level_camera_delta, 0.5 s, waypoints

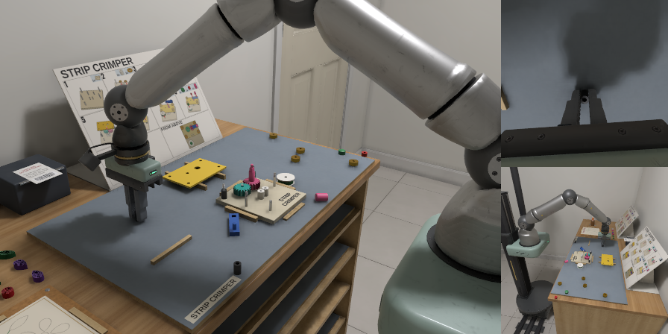R -222 459 751, 0 100 0, -82 0 57, 12. Base. Camera 486, 1 43 90, 100 -1 0

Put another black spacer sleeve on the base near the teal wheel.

R525480505500501500488 B500500500
